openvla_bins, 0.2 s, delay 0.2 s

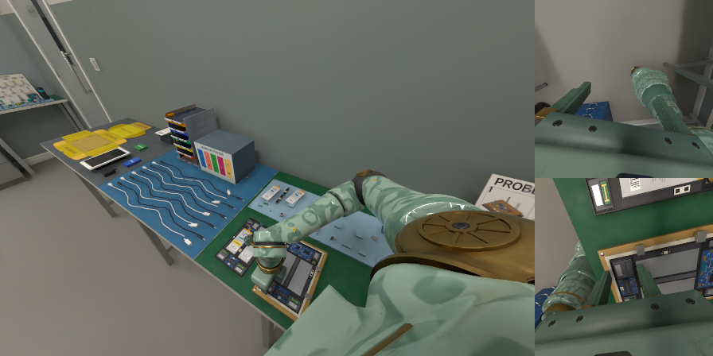R 6 319 548, 0 79 62, 52 -53 67, 45. L -481 362 135, 0 78 62, 79 -39 48, 110. Base. Camera 1529, 0 -78 -62

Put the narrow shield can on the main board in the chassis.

128 128 128 128 128 128 104 128 128 128 128 128 128 255 128 128 128
